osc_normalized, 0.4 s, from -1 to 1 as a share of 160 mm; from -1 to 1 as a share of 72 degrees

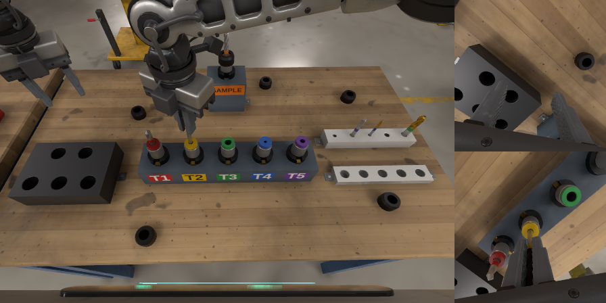R 391 79 177, 0 0 -100, -48 -88 0, 7. L 484 363 172, 0 0 -100, 50 -87 0, 58. Base. Head 0 57. Camera 110 0 519, 54 0 -84, 0 -100 0

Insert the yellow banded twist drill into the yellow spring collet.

[0.000, 0.000, -0.181, 0.000, 0.000, 0.000, 0.99, 0.000, 0.000, 0.000, 0.000, 0.000, 0.000, -0.05, 0.000, 0.000, 0.000, 0.000, 0.000]
